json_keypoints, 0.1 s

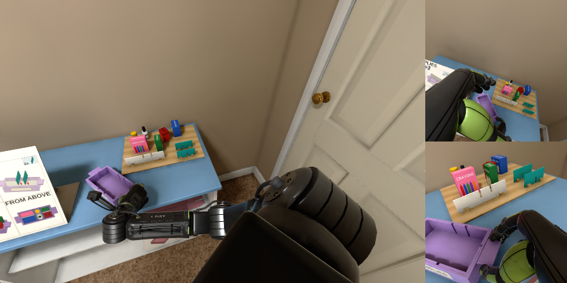R 555 -123 807, 70 10 -71, 15 -99 1, 42, tips 18 17 124, 23 71 125, 7 76 125, -10 43 56, -22 42 51. L 440 83 1376, -12 -78 -62, -99 7 11, 96, tips 15 12 123, 21 -106 124, 4 -106 125, -13 -107 122, -28 -104 102. Base. Head -50 43. Camera 76 -63 1417, 47 -57 -68, -77 -64 0
{"right": {"points": [471.2, -135.0, 892.7, 550.1, -92.7, 807.1, 559.6, -153.6, 807.9], "thumb": [18.5, 16.6, 124.3], "index": [23.1, 70.9, 125.1], "middle": [6.8, 75.5, 125.4], "ring": [-9.8, 42.9, 56.2], "little": [-21.9, 42.2, 50.8]}, "left": {"points": [454.5, 176.0, 1450.3, 382.3, 87.1, 1382.2, 497.3, 79.0, 1369.7], "thumb": [15.0, 12.0, 123.1], "index": [21.1, -105.6, 124.2], "middle": [4.0, -106.2, 125.3], "ring": [-12.6, -106.9, 121.5], "little": [-28.2, -104.4, 102.2]}, "base": [0.0, 0.0, 0.000], "head": [-0.878, 0.743]}

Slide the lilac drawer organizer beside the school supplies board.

{"right": {"points": [456.1, -189.8, 892.0, 527.0, -138.9, 806.4, 543.5, -182.9, 806.8], "thumb": [18.4, 37.6, 120.3], "index": [22.0, 64.5, 123.9], "middle": [6.1, 61.9, 120.7], "ring": [-10.0, 42.3, 55.8], "little": [-21.6, 42.2, 50.8]}, "left": {"points": [454.9, 176.2, 1450.2, 382.7, 87.3, 1382.0, 497.7, 79.2, 1369.5]}, "base": [-0.1, 0.0, 0.000]}
